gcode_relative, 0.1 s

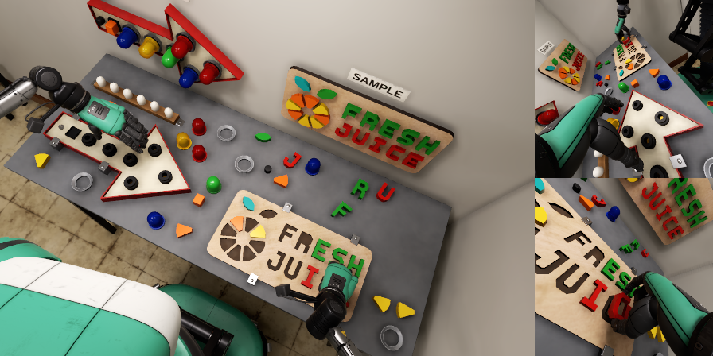R 360 -300 42, 2 -17 -99, 100 2 2, 31, tips 15 16 125, 16 79 125, 6 46 62, -10 43 56, -22 42 51. L 423 346 147, 1 -1 -100, -17 99 -1, 96, tips 15 12 123, 21 -106 124, 4 -106 125, -13 -107 122, -28 -104 102. Base. Camera 158 -150 960, 39 12 -91, 43 -90 7

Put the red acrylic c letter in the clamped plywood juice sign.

T1 G91 G1 X-0.7 Y1.6 Z-0.4 A0.1 B0.1 C-0.2 S16.0
